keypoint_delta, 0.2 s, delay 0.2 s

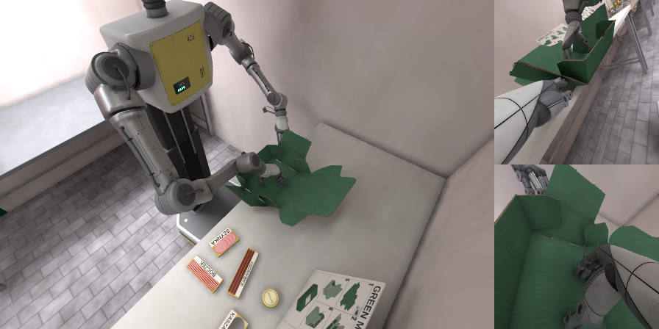R 74 905 641, 1 100 1, 95 -1 30, 69, tips 11 7 133, 25 93 136, 6 91 135, -11 94 131. L 146 919 918, 2 98 -20, -11 20 97, 37, tips 30 -105 101, 27 -154 105, 4 -162 115, -19 -157 105. Base. Camera 1723, -4 77 64, 100 5 0

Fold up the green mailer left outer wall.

R498514499501498501492501497t500502500i500500500m500502500r500500500 L507490480500501505480499495t500500500i503497498m500496495r500500500 B500500500
